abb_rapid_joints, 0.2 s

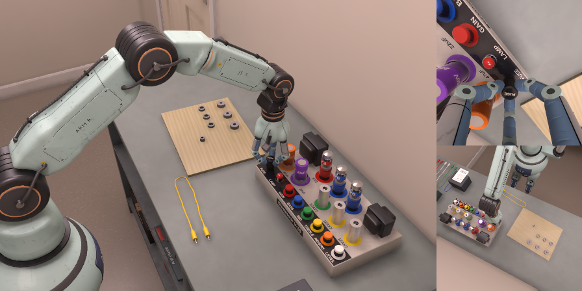R joints 0 46 74 -1 55 -108, 606 -3 90, -1 -1 -100, -31 95 -1, 20, tips 0 -17 146, 16 9 146, -15 9 146. Torso joints 308. Base. Camera 84 -777 951, 32 68 -66, 89 -46 -4
MoveAbsJ [0.0,46.3,73.5,-0.8,55.4,-107.5], vmax, fine, tool0;
g_MoveTo 19.5;
Set_thumb [0.0,-17.0,145.9];
Set_index [15.9,8.8,146.1];
Set_middle [-15.4,9.5,145.8];
Set_torso [308.3];
Set_base [0.0,0.0,0.0];

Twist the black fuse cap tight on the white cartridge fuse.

MoveAbsJ [0.1,46.1,73.7,-0.6,55.6,-87.9], vmax, fine, tool0;
g_MoveTo 4.5;
Set_thumb [0.0,-8.5,142.2];
Set_index [5.0,2.9,140.8];
Set_middle [-5.1,3.5,140.8];
